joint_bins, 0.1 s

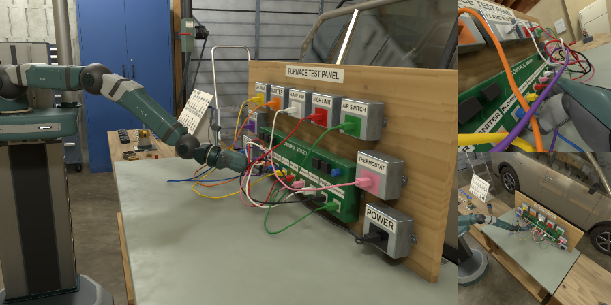R joints -55 81 48 -23 75, 528 729 61, -6 93 -37, 100 8 3, 13, tips 15 27 125, 15 66 125, 6 44 74. Torso joints 658. Base. Camera 1576 272 395, -92 31 -24, 32 95 0

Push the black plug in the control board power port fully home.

128 128 128 128 128 34 128 128 128 128 128 128 128 128 128 128 128 128 128
